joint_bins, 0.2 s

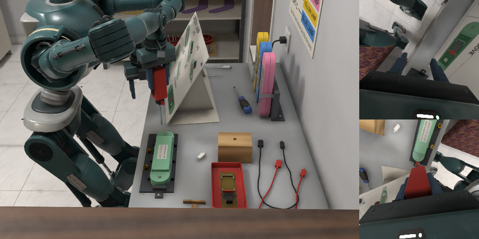R joints 124 38 -110 128 -68 76 142, 325 -116 1001, 1 0 -100, -86 -51 0, 42. L joints 90 14 -98 128 85 -83 44, 252 5 889, -1 0 -100, 94 34 -1, 60. Torso joints 361. Base. Camera 468 -1212 1638, -6 81 -58, 100 5 -3

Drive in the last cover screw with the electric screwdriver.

124 133 123 127 122 128 122 74 128 128 128 128 128 128 128 139 128 128 128 128
